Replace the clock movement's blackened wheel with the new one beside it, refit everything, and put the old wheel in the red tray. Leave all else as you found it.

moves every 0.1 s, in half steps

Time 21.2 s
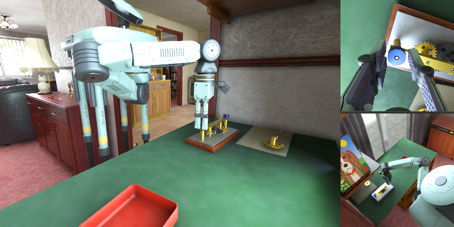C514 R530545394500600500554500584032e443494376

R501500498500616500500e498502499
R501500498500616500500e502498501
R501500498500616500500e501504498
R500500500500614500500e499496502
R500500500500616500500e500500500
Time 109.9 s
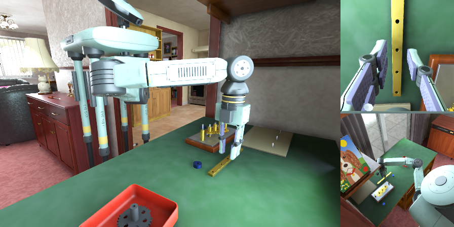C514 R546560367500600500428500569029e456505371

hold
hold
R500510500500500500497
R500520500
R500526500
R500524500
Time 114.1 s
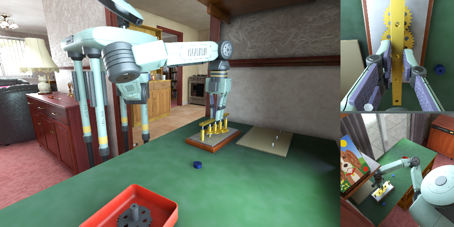C514 R547544411500600500428500569016e465494375

R500512500
R499514502
R500514500
R500512500
R500508500
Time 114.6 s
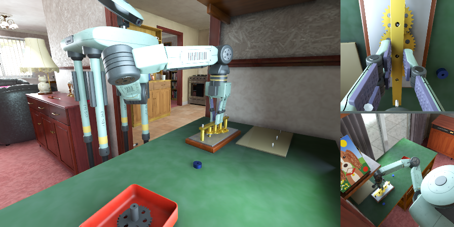C514 R547547411500600500428500569016e465496374

R500504500
R500502500
hold
hold
R500504500500500500514
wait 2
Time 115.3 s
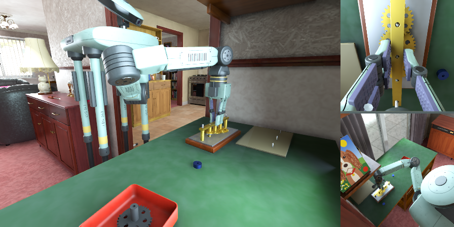C514 R547548411500600500428500569021e465496374

hold
hold
hold
R500492500500500500506
R500480500
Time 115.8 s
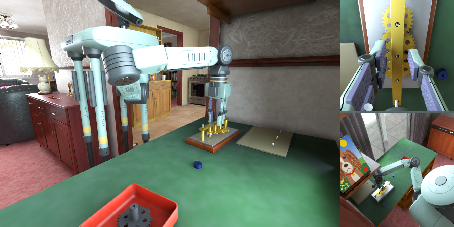C514 R547547411500600500428500569034e465496374

R498468509498494499500
R496464528498482499500
R494472553500470500500
R490486581502464501500
R487498597500462500500
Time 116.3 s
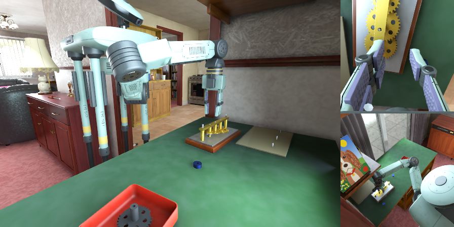C514 R545541424500600500415500552036e469493376

R487504601500460500500
R487512594500458500500
R489526578502460501500
R493544558502462501500
R495562539502462501500
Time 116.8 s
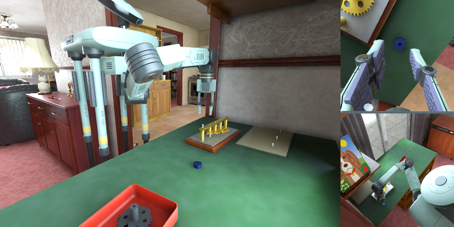C514 R543548444500600499402500519036e481494378

R497566520500468500500
R498558509500474500500
R500538503500484500500
R500518500
hold
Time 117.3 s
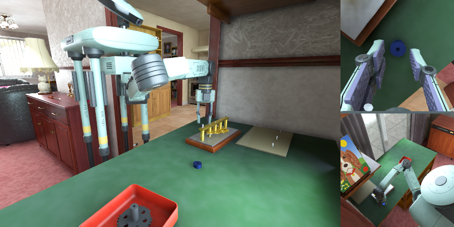C514 R542558446500600499400500503036e485501377

R501500498501500498500
hold
hold
hold
R499504502500496500497
R497508500500490500500
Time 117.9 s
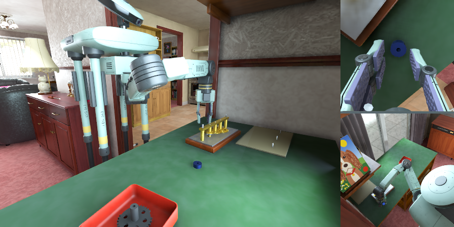C514 R542559446501600500400501502036e485502376

R496516499500484500500
R496522499499480502500
R497526500499486502500
R500524500500492500500
R500514500
